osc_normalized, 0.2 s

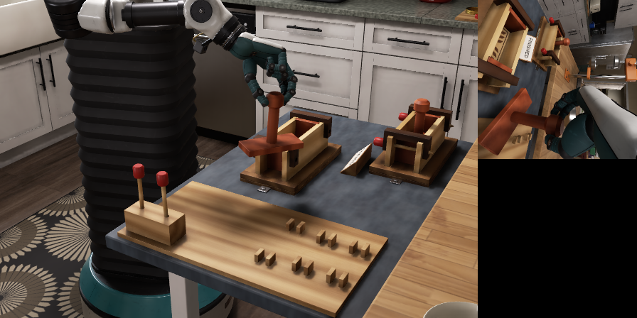R 523 -579 233, 38 -53 -76, 78 62 -4, 29, tips 15 23 124, 24 68 125, 6 66 125, -11 43 55, -22 42 51. Base. Camera 694 -1682 638, -20 88 -43, 98 21 -1

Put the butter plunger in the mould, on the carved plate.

[0.046, 0.318, -0.004, 0.004, -0.032, 0.262, 0.69, 0.000, 0.000, 0.000, 0.000, 0.000, 0.000, 0.000, 0.000, 0.000, 0.000, 0.000, 0.000, 0.000, 0.000, 0.000, 0.000, 0.000, 0.000]
